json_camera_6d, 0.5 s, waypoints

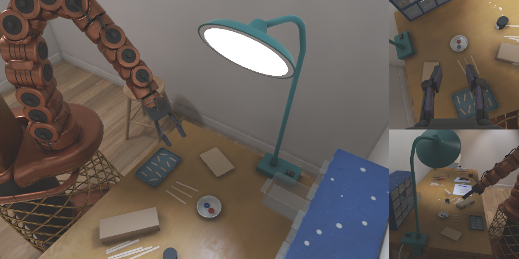R -64 28 962, 50 85 18, -80 53 -27, 45. Camera 928, -3 -71 -71
{"arm": {"position": [-0.064, 0.028, 0.962], "rotation": [0.320, 0.010, -0.947, -0.803, 0.533, -0.266], "gripper": 0.045}}

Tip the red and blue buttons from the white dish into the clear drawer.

{"arm": {"position": [-0.020, 0.218, 0.987], "rotation": [0.205, 0.157, -0.966, -0.861, 0.498, -0.102], "gripper": 0.020}}
